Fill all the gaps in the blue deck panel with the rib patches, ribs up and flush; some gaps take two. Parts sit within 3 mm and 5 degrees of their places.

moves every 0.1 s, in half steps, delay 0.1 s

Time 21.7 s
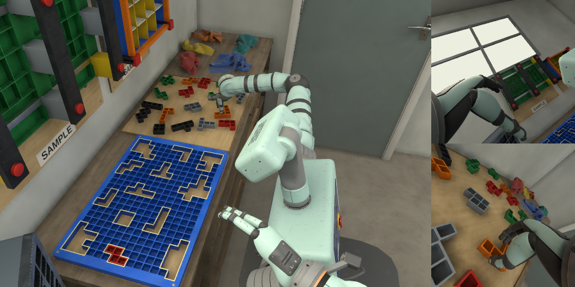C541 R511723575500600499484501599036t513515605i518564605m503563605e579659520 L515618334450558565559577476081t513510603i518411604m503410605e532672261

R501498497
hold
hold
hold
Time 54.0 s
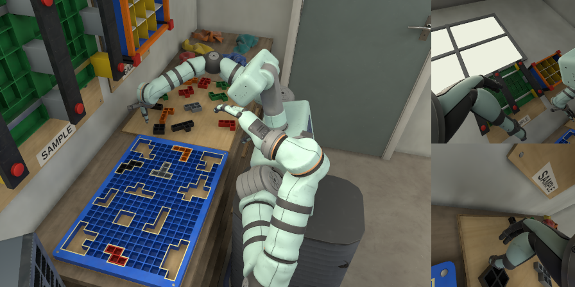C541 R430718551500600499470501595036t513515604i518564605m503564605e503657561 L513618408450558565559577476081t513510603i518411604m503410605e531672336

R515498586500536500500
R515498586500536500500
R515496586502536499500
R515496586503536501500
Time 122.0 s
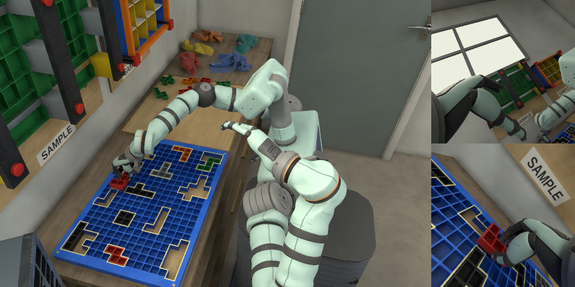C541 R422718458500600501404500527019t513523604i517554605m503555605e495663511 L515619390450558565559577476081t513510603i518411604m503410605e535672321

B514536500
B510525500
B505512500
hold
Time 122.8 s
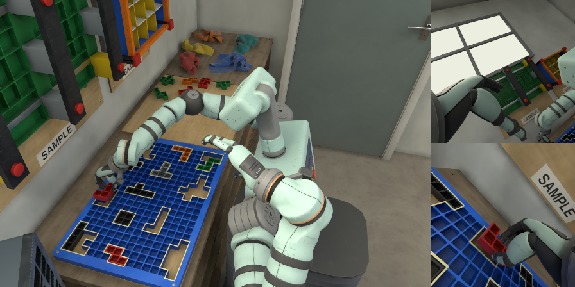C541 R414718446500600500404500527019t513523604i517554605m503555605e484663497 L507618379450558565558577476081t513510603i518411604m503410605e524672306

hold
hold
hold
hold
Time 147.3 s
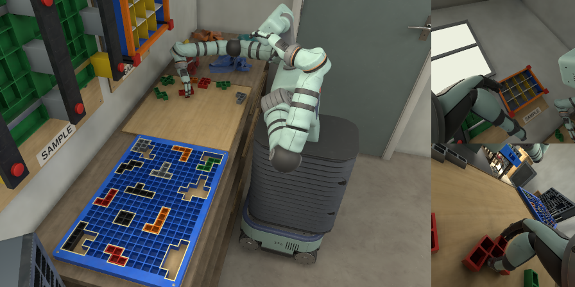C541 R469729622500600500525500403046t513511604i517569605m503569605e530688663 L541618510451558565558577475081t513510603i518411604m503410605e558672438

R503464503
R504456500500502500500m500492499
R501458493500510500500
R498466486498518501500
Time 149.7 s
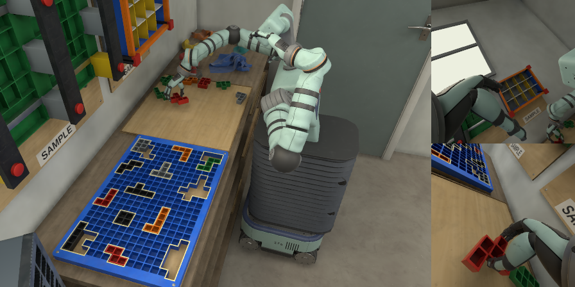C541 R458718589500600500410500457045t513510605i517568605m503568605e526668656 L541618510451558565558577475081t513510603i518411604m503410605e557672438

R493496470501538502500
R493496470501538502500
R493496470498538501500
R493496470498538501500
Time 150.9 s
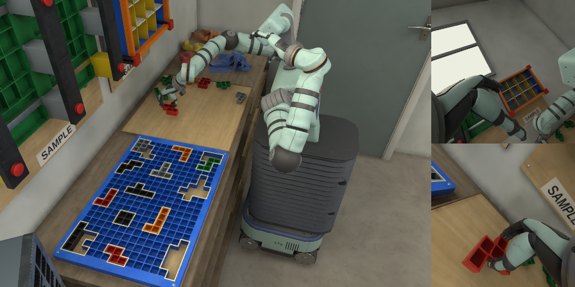C541 R451718572500600500404500527045t511510605i518568605m504569605e520661624 L541618510451558565558577475081t513510603i518411604m503410605e558672438

hold
B500503500
Rt502517497 B500512501
B500524501
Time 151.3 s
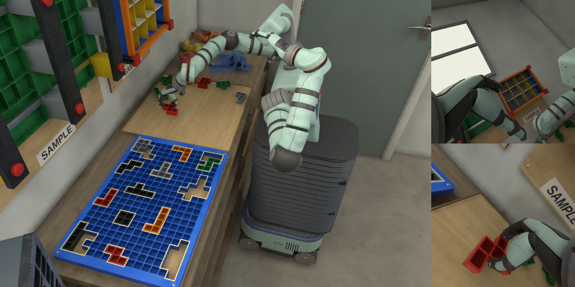C541 R451718571500600500404500527045t511511604i518568605m504569605e520661624 L541618510451558565558577475081t513510603i518411604m503410605e558672438

B500536502
B500547502
B500555503
B500559503
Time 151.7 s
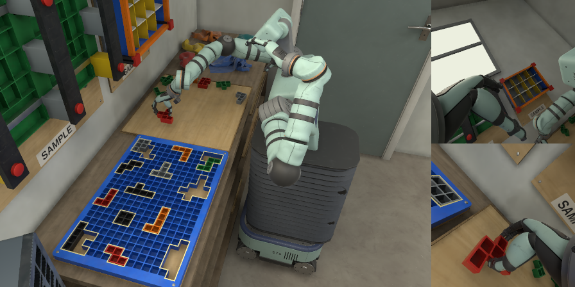C541 R446718553500600500404500527045t512510604i518568605m504569605e516661609 L536618493451558565558577476081t513510603i518411604m503410605e554672423

B500561503
R503496503 B500561503
Rt502518498 B500558504
B500553503
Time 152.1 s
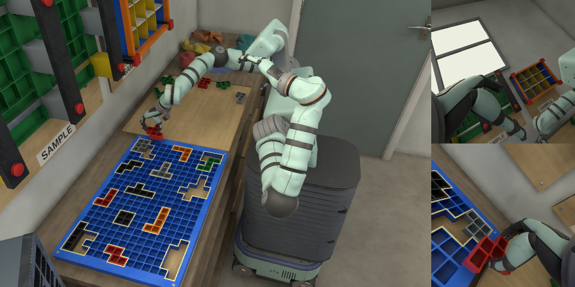C541 R438718525500600500403500526045t512510604i518568605m504569605e508661582 L529619465450558565559577476081t513510603i518411604m503410605e548672397

B501544502
B501534502
B500522502
B500509500
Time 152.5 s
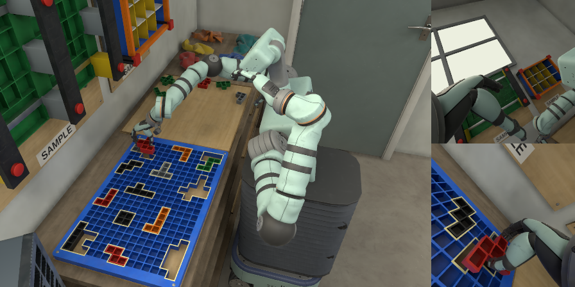C541 R433718507500600500403500525045t512510605i518568605m504569605e501661563 L524619447450558564559577477081t513510603i518411604m503410605e543671377

hold
hold
hold
hold
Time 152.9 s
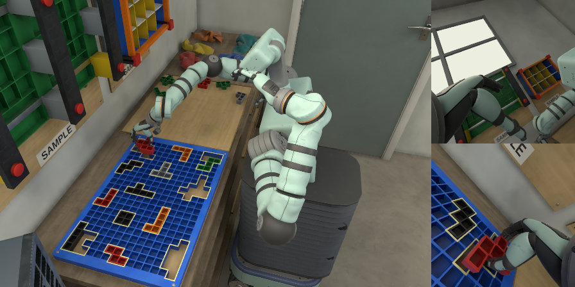C541 R433718507500600500403500525045t512510605i518568605m504569605e501661561 L524618448450558564559577476081t513510603i518411604m503410605e542671375

hold
hold
hold
L504496505
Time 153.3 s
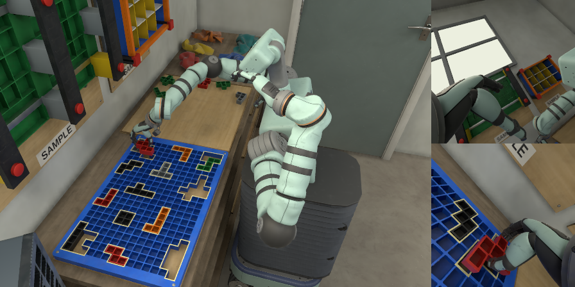C541 R433718506500600500403500525045t512510605i518568605m504569605e501661560 L524618447450558564559577477081t513510603i518411604m503410605e542672375

hold
hold
hold
Rt502518497m500493499
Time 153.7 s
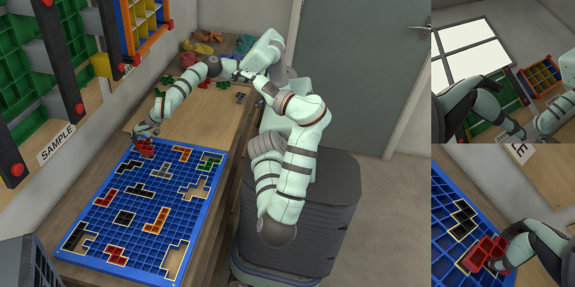C541 R433718506500600500403500525045t512510605i518568605m504569605e501661560 L524618447450558564559577477081t513510603i518411604m503410605e542672375

hold
R502506504498502501500
R502518505498504501500
R502518504498504501500
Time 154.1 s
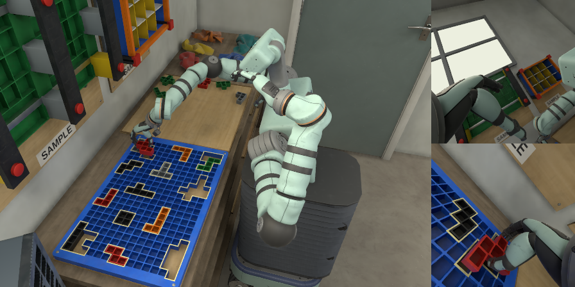C541 R433720507500600499404500526045t513511605i518568605m504569605e501662560 L524618447450558564559577477081t513510603i518411604m503410605e542672375

R501512502
R503508501
R505508502
R503510503
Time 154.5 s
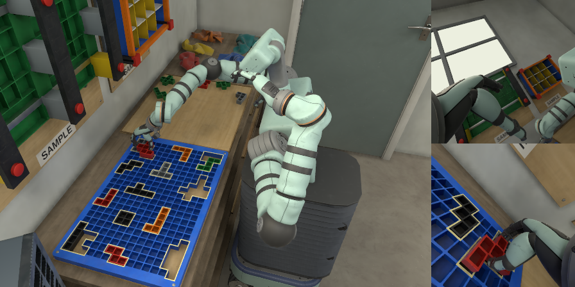C541 R433723507500600499404500527045t513511605i518568605m504569605e500664560 L524618447450558564559577477081t513510603i518411604m503410605e542672375

R501512502t501515498i500492499m500494499
R503508501t500506500i500496500m500497500
R503502501t500499500i500501500m500501500
R503498501t500499500i500501500m500501500
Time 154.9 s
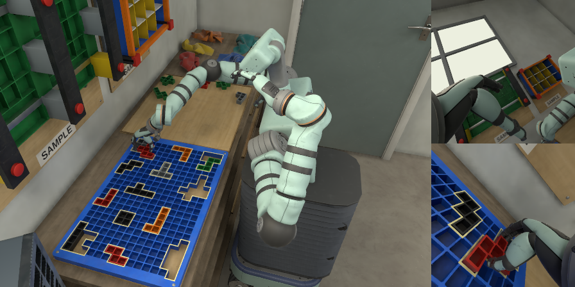C541 R433725507500600499404500527047t513510605i518569605m504569605e500665560 L524618447450558564559577477081t513510603i518411604m503410605e542672375

Rt500499500i500502500m500502500
Rt500499500i500502500m500503500
Rt500496500i500504500m500505500
Rt500493500i500506500m500507500
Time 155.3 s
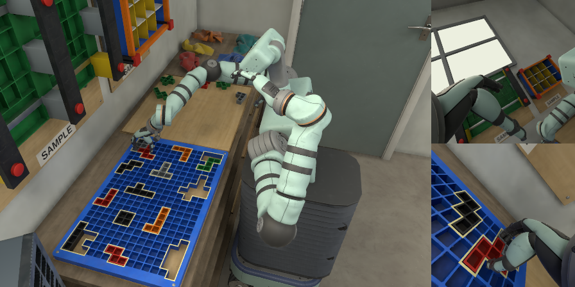C541 R433726507500600499404500527051t513508605i518571605m503572605e500665560 L524618447450558564559577477081t513510603i518411604m503410605e542672375

Rt500494500m500504500
Rt500497500
hold
hold
R503488501
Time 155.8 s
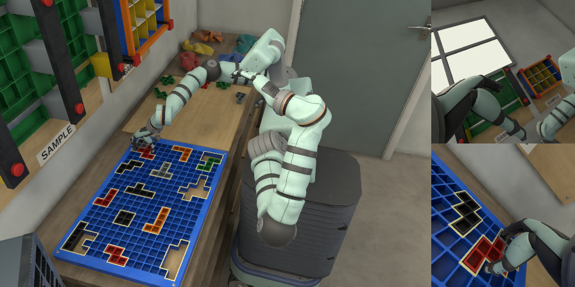C541 R433726507500600499404500527062t513502605i518577605m503576605e500665560 L524618447450558564559577477081t513510603i518411604m503410605e542672375

R503478503
R504470523500496500500
R503466549500492500500
R504470577500488500500
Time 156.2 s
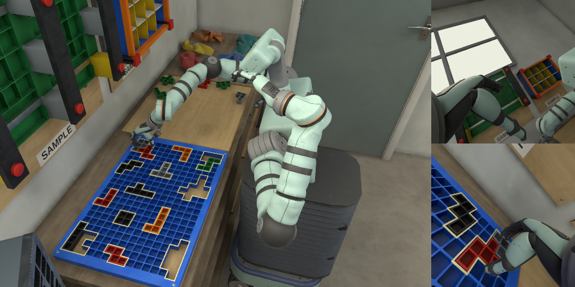C541 R433721510500600499403500525062t513502605i518577605m503576605e500663563 L524618447450558564559577477081t513510603i518411604m503410605e542672375

R505480599500484500500
R505488608500482500500
R503494608499480498500e526506596
R502498607501482497500e534506590
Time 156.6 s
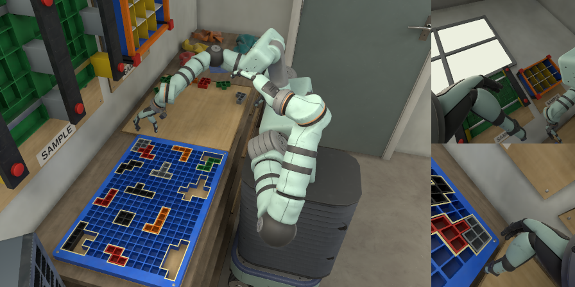C541 R434718531499600499401499513062t513502605i518577605m503576605e504661584 L524618447450558564559577477081t513510603i518411604m503410605e542672375

R503498608502482499500e536512583
R505496608500482500500e540514578
R505496608500482500500
R503498608500482500500
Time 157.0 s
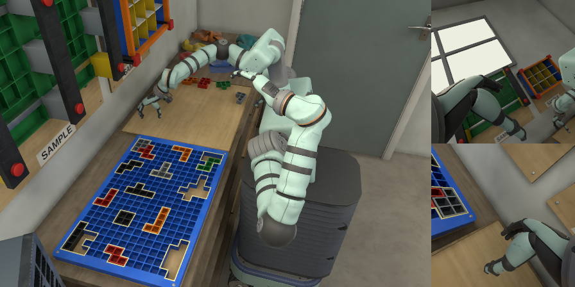C541 R434718558500600499400500497062t513502605i518577605m503576605e515664607 L524618447450558564559577477081t513510603i518411604m503410605e543672375

R503498608500482500500
R503498608500482500500
R505498608502482499500
R505498608502482499500
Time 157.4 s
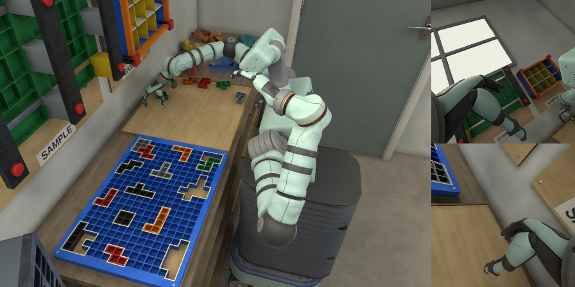C541 R435718579500600499401500485062t513502605i518577605m503576605e523667616 L524618447450558564559577477081t513510603i518411604m503410605e543672375

R505498608500482500500
R503498608501480502500
R502498607503480501500
R504510591502484499500
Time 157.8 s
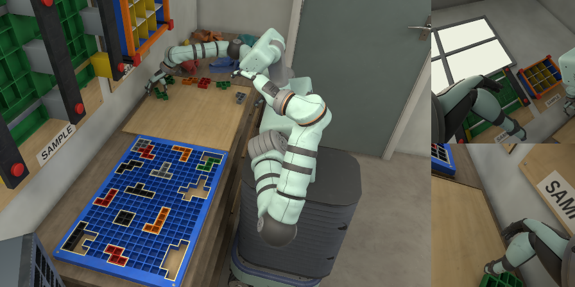C541 R436718606500600499405500469062t513502605i518577605m503576605e530673623 L524618447450558564559577477081t513510603i518411604m503410605e543672375

R505522573500488500500
R503522549501492502500e494518496
R502516528503494501500
R503504512
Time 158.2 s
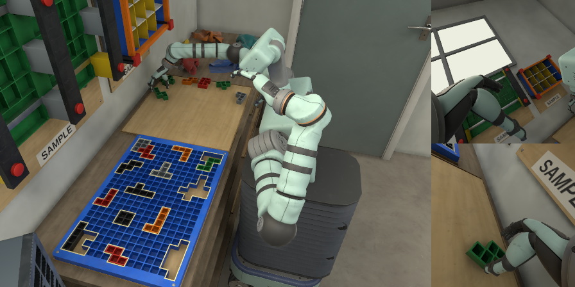C541 R436723618500600499407500463062t513502605i518577605m503576605e530677623 L524618447450558564559577476081t513510603i518411604m503410605e543672375

R503498503
hold
hold
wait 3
R501496497
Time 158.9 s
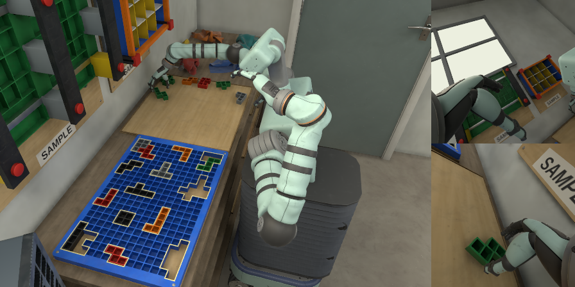C541 R436723618500600500408500462062t513502605i518577605m503576605e529677623 L524618447450558564559577477081t513510603i518411604m503410605e543672375

hold
hold
R505508496
R507518492
